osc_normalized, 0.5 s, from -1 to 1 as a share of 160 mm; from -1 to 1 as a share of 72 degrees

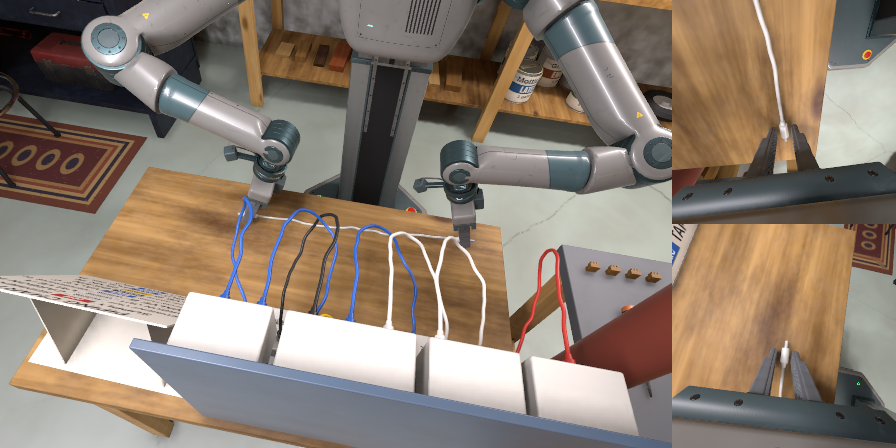R 441 -288 21, 2 -34 -94, -100 -6 0, 26. L 403 246 20, -3 35 -94, -100 -7 0, 26. Base. Camera 1005 -24 800, -59 -5 -80, -17 98 6

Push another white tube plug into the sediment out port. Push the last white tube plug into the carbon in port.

[0.001, -0.002, -0.017, 0.000, 0.000, 0.000, 1.00, 0.004, -0.005, -0.009, 0.002, 0.001, 0.000, 1.00, 0.000, 0.000, 0.000]
